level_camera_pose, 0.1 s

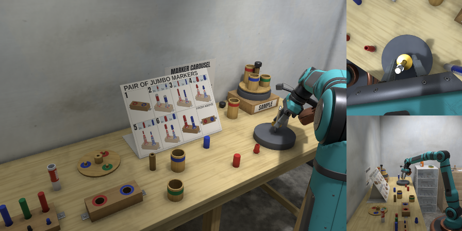R 448 595 1010, -41 90 12, 28 0 96, 41. Camera 1483, 0 49 87, 100 0 0
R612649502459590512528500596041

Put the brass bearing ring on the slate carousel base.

R612657503459591512528500596031
